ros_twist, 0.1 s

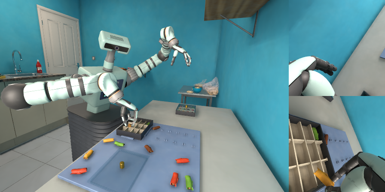R 511 -239 70, 12 -15 -98, 76 64 -1, 3, tips 13 27 104, 13 50 105, 6 37 57. L 561 159 318, 0 0 -100, -100 0 0, 81, tips 13 10 103, 18 -89 104, 3 -90 105. Camera 868 -657 329, -55 80 -24, 82 57 2

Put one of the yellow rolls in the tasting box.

right_twist: {linear: {x: -0.032, y: 0.168, z: -0.002}, angular: {x: -0.19, y: -0.08, z: -0.67}}
right_gripper: {position: 0.000}
right_thumb: {thumb_x: 0.000, thumb_y: 0.000, thumb_z: 0.000}
right_index: {index_x: 0.000, index_y: 0.000, index_z: 0.000}
right_middle: {middle_x: 0.000, middle_y: 0.000, middle_z: 0.000}
left_twist: {linear: {x: 0.000, y: 0.000, z: 0.000}, angular: {x: 0.00, y: 0.00, z: 0.00}}
left_gripper: {position: 0.081}
left_thumb: {thumb_x: 0.000, thumb_y: 0.000, thumb_z: 0.000}
left_index: {index_x: 0.000, index_y: 0.000, index_z: 0.000}
left_middle: {middle_x: 0.000, middle_y: 0.000, middle_z: 0.000}
